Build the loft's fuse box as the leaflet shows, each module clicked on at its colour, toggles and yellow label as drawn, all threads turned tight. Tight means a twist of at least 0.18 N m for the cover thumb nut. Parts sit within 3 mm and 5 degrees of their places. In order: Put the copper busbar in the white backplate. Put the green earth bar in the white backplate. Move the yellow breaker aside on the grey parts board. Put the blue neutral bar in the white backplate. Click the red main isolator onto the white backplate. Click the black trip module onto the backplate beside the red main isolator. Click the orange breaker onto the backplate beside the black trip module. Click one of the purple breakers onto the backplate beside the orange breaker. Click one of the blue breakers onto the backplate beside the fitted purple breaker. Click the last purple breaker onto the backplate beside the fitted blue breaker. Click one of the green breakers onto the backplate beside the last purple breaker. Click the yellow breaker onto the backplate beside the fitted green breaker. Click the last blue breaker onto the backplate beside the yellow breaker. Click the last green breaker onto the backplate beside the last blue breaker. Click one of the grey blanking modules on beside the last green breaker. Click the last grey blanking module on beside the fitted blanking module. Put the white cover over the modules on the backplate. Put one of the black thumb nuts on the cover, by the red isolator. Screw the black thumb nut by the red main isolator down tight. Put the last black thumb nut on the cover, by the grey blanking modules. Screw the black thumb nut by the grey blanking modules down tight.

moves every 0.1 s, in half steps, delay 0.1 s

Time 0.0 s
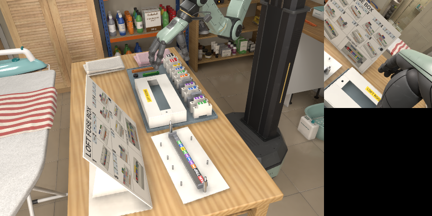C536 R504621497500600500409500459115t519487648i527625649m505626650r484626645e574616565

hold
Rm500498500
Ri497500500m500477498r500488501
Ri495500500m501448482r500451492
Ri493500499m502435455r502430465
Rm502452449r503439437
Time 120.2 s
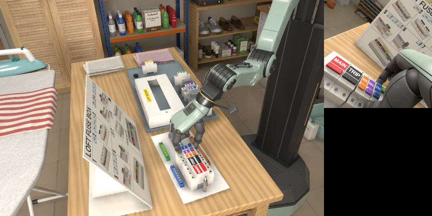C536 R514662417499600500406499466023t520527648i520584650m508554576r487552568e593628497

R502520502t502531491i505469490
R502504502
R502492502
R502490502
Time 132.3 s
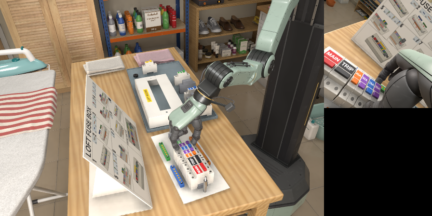C536 R513662422499600501406500466027t521525649i522587651m508554576r486552567e593630499

Ri498508499m500500507r501497507
Rt499496500i498505499m500500507r501497509
Rt499499500i498501500m500500507r500498508
R500494504i499499500m500499506
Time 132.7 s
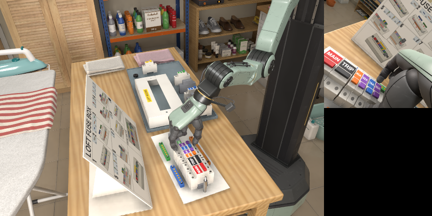C536 R513662422499600501406500466036t520519649i521594650m508553582r487549574e593630499

R501470516m500499505r500500503
R500452536
R501456568m499500502r500500501
R502470596500502498500r500500501
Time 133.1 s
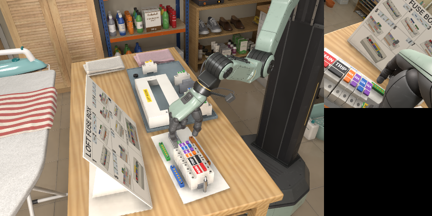C536 R513655428499600500406499466035t520519649i520593650m508552589r487548579e593630501

R503484608500504498500m500500501
R501496610
R501502610502502498500
R503502610502504500500
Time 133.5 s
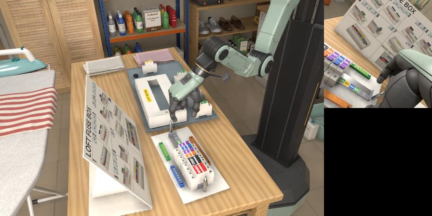C536 R514652451500600500405499467035t520519649i520593650m508552590r486548580e597636513

R503500610
R503500612502502498500
R503502610502504498500
R503502610
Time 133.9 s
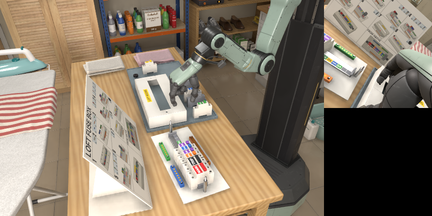C536 R515652472499600500405499469035t520519649i520593650m508552590r487548580e603641525

R501502610
R501500610502502500500
R503500610500504500500
R503502608
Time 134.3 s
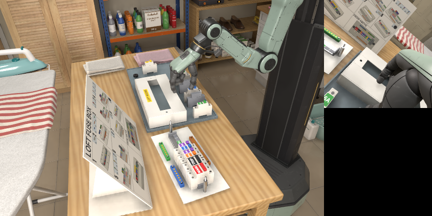C536 R515652499500600500404500471035t520519649i520593650m508552590r487548580e609644535

R503502608502504498500
R503500608
R503500608502504500500
R501500608
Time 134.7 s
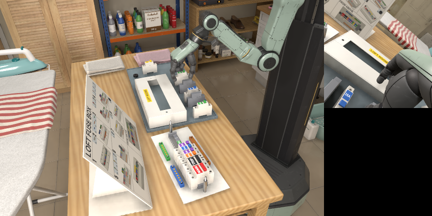C536 R516653523500600499404500473035t520519649i520593650m508552590r487548580e614645541

R501500608
R502502598502502500500
R501508574
R500510548502502498500
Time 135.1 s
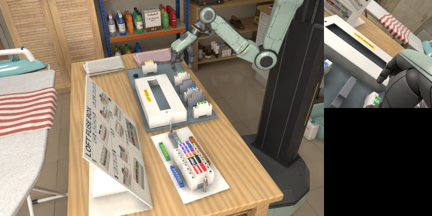C536 R517653545499600499403499474035t520519649i520593650m508552590r487548580e615645545

R501506522
hold
hold
R500520498
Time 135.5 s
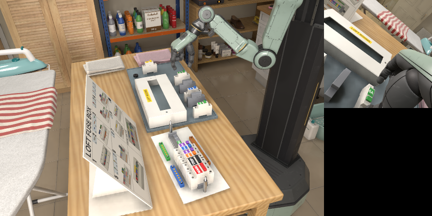C536 R517654550500600500403500475035t520519649i520593650m508552590r487548580e614645546

R498538500
R500540500500498502500
R500530500
R500518500500500500500
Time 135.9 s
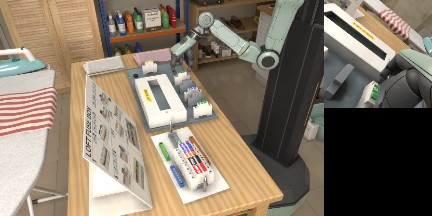C536 R517661550500600500403500474035t520519649i520593650m508552590r487548580e618645545

hold
hold
Rt500502500i500499500
Rt500505500i500495500
Rt500509500i500492500
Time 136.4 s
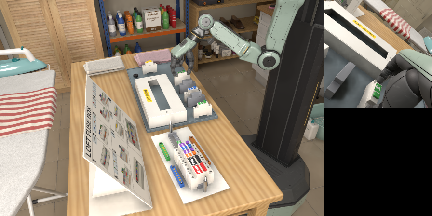C536 R517663550500600500403500475034t520520649i520593650m508552590r487548580e619646545

Rt500510500i501489500
Rt500504499i500496499m500500499
Rt501514497i502486497m500500497r500500497
Rt502528492i504473492m500499496r500500496
Rt503535489i505467489m500500496
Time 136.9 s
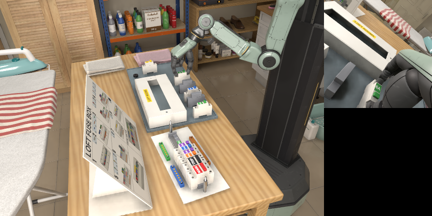C536 R517663550500600500403500475024t520526648i520586650m508552589r486548579e619646545

Rm500500496r500500496
Rt503535488i505465488m500500496
Rt503535489m500500496r500500497
Rm500500496r500501497
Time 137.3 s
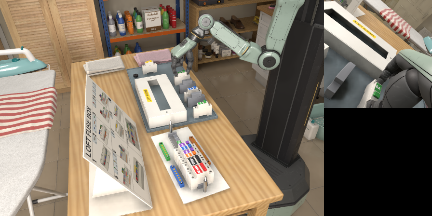C536 R517663550500600500403500475021t520528648i520585649m508552583r487548574e619646545

Rm500500496r500501497
R502494500
R502470500m500501497r500501497
R500440498
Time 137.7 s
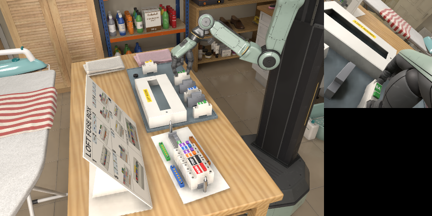C536 R517662550500600500403500474021t520528648i520585649m508552579r486549571e619646545

R497416488
R499408472m500501499r500502499
R497432440
R496464408500498498500
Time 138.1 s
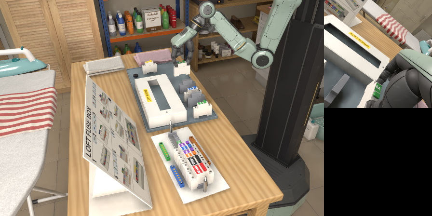C536 R517646547499600500403500475022t520528648i520585649m508553577r486551568e610644546

R495486390500496498500
R495496386
R495500390498498500500
R495498392498496502500
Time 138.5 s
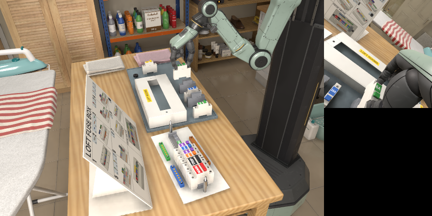C536 R516641525501600501404501473022t520528648i520585649m508554576r486552568e605643541

R495498390
R495500390498498500500
R495500390498496500500
R495500390
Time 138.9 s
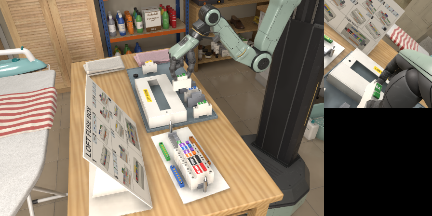C536 R514641500500600501404500471022t520528648i520585649m508554576r486552568e602642533

R493498390
R495498390498498500500
R495498390498496500500
R495500390
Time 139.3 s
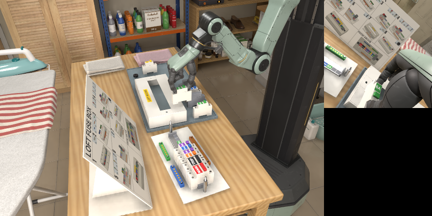C536 R513641476501600501405501470022t520528648i520585649m508554576r486552568e597639523

R493500392498498502500
R493502392498498502500
R495510392498496500500
R495522394
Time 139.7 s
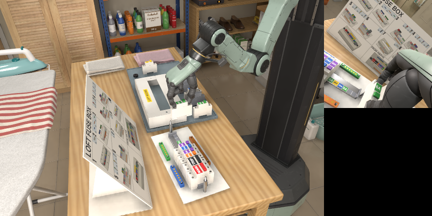C536 R511642452500600501405500468022t520528648i520585649m508554576r486552568e592634511

R496542406
R498558420498498502500
R500560450
R499550478
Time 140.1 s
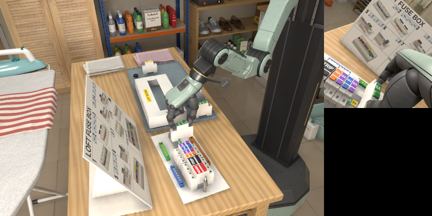C536 R511650431501600501406501466022t520528648i520585649m508554576r486552568e591629501

R500530496
hold
hold
hold
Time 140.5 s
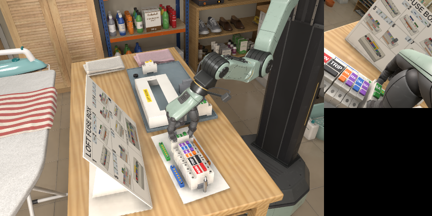C536 R511657427500600500406500466022t520528648i520585649m508554576r486552568e592630502

hold
hold
R502504496
R504508492502500500500
R504510492
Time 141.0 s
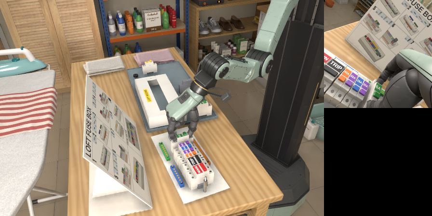C536 R511658427500600500406500466022t520528648i520585649m508554576r486552568e592630502

R502514496
R500516500
R500516502
R500516502
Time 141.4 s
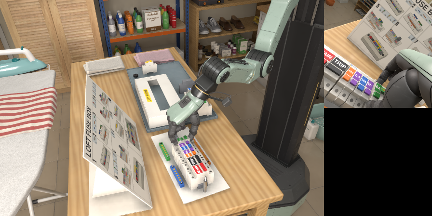C536 R511661426500600501406500466022t520528648i520585649m508554576r486552568e593630501

R502520502
R502522502
R500524502
hold
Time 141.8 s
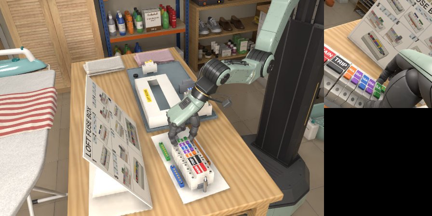C536 R511662426499600500406499466022t520528648i520585649m508554576r486552568e593631502

hold
R502504502
R502492502
R502492500
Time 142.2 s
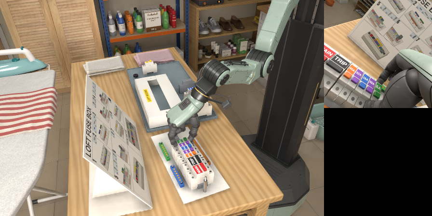C536 R511663426499600500406500466022t519528648i520585649m508554576r486552568e593631502

R502492500
R502492502i506466489
hold
Rt502525493i504474493
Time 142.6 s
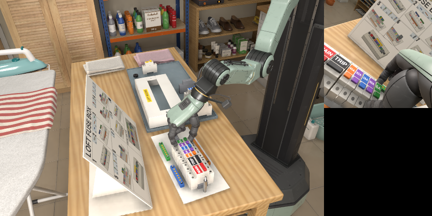C536 R511663426500600501406500466022t520529648i520585650m508554576r486552568e593631502

R500496500t501509498i501491498
R500498500t500499500i499500500
Ri500501500
Rt500499500
Ri500500499
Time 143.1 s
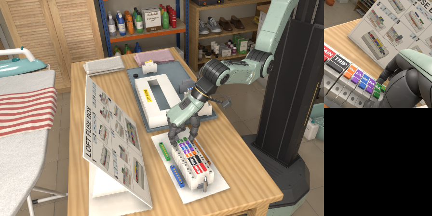C536 R511663426500600501406500466026t520526649i519588650m508554576r486552568e593631502

Rt500498500i500502500
Rt500492500i500507500m500499504r500499503
Rt500491500i500509501m500500507r500499506
Rt500494500i500505500m500500507r500499506
R500498502t500499500i500501500m500500507r500499506
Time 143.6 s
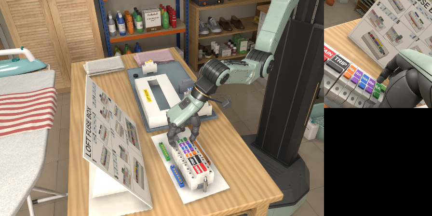C536 R511663426500600501406500466037t520519649i519595650m508553581r487551572e593631502

R497482516i500497500m500499506r500498505
R492464536500502500500i500498500m500499505r500498505
R485468565
R478482589m500500502
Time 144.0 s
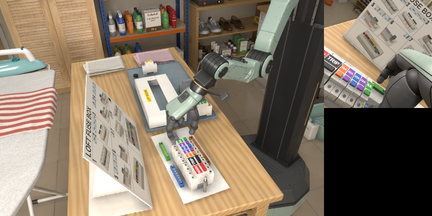C536 R510657432499600501406500467035t520519649i519593650m508552588r487549578e593631503

R475494601
R475496603
R475500603502502500500
R475500603
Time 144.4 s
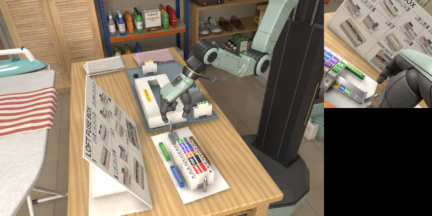C536 R505656454500600500406500467035t519519649i519593650m508553590r487549579e594635514

R477498601
R475498601
R475500603500502498500
R475498603
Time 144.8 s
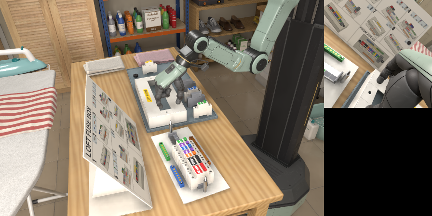C536 R500656477500600501405500467035t519519649i519593650m508553590r487549579e595638524

R475498601
R475500601502502500500
R475498601
R475498601
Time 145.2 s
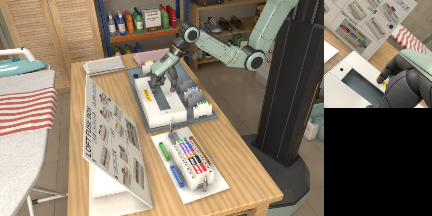C536 R494655499500600500405500468035t519519649i519593650m508553590r487549579e594639532

R475498603
R475498603500502500500
R475498601
R477498601
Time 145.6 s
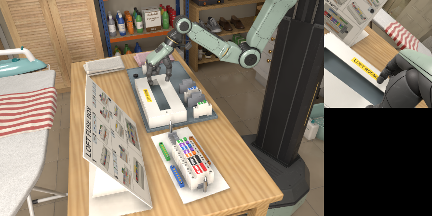C536 R489655522500600500405500469035t519519649i519593650m508553590r487549579e592639539

R477498601502502500500
R475498601
R475498601
R475498601500502500500
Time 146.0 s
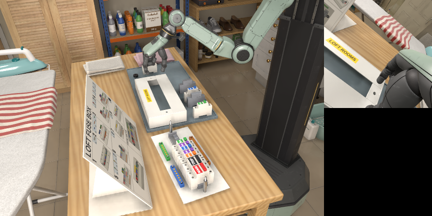C536 R484655545500600500405500470035t519519649i519593650m508553590r487549579e587637547

R475498603
R475498603
R476498599
R478498595502502502500
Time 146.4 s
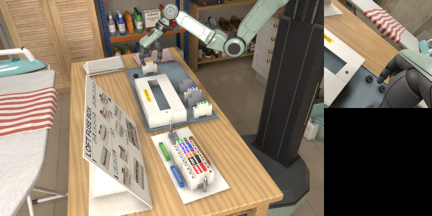C536 R479654565501600500405500470035t519519649i519593650m508553590r487549579e581633557

R481498577
R486498555500502500500
R493498528
hold
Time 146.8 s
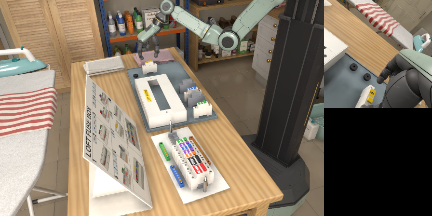C536 R475654583501600499404500471035t519519649i519593650m508553590r487549579e576628565

hold
hold
R500520498
R500538498
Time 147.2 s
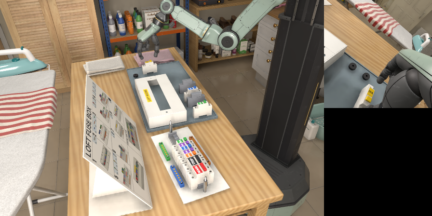C536 R475654583500600500404500471035t519519649i519593650m508553590r487549579e576628565

R502540498
R502532500502502502500
R500518500
hold
